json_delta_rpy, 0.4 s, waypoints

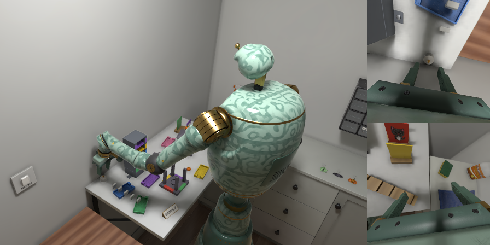R 370 -340 139, 56 -16 -82, 44 -78 45, 110. L 501 478 77, 18 6 -98, -31 95 1, 46. Base. Camera -544 882 1082, 63 -56 -54, -63 -77 7

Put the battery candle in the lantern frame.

{"left": {"position": {"x": 3.8, "y": 1.2, "z": -56.1}, "rotation": {"roll": 0.0, "pitch": 0.0, "yaw": -0.3}}, "base": {"forward": -0.1, "left": 0.0, "turn_left": 0.0}}
